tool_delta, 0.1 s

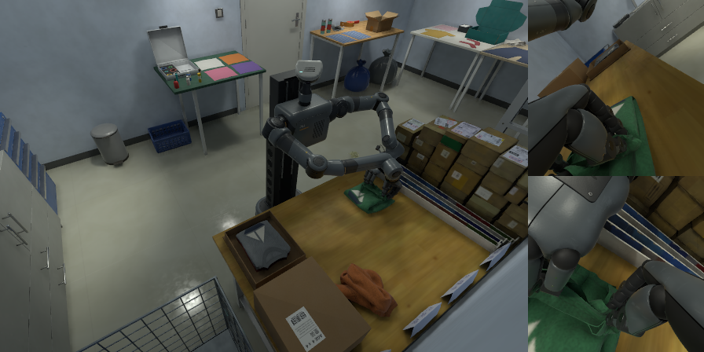R 635 1041 984, -21 97 -9, 87 23 44, 0, tips 16 39 124, 24 53 125, 6 53 125, -13 48 121. L 570 1040 1084, -19 97 -13, 78 23 58, 0, tips 16 -36 123, 24 -51 125, 6 -51 125, -13 -48 121. Base. Camera 1103, 0 68 73, 100 0 0

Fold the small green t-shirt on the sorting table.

R500518511501500500501t505530486i498482492m500491495r499500500 L498518511501501500500t505471487i499517492m500510495r499500500 B500500500
